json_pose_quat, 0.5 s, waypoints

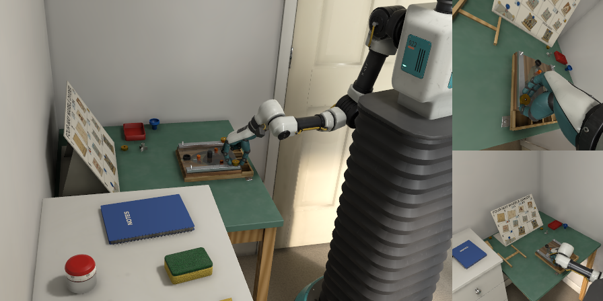R 427 -353 63, -1 0 -100, 76 -65 -1, 25, tips 15 26 124, 24 67 125, 6 67 125, -10 42 57, -22 40 52. Base. Camera 1251 978 978, -44 -75 -49, -88 48 6
{"arm": {"position": [0.427, -0.353, 0.063], "rotation": [0.001, -0.909, -0.418, 0.004], "gripper": 0.025, "thumb": [0.015, 0.026, 0.124], "index": [0.024, 0.067, 0.125], "middle": [0.006, 0.067, 0.125], "ring": [-0.010, 0.042, 0.057], "little": [-0.022, 0.040, 0.052]}, "base": [0.000, 0.000, 0.000]}

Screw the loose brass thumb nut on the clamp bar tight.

{"arm": {"position": [0.428, -0.352, 0.064], "rotation": [0.001, -0.582, -0.813, -0.001], "thumb": [0.015, 0.027, 0.124], "ring": [-0.010, 0.040, 0.064], "little": [-0.021, 0.038, 0.056]}}
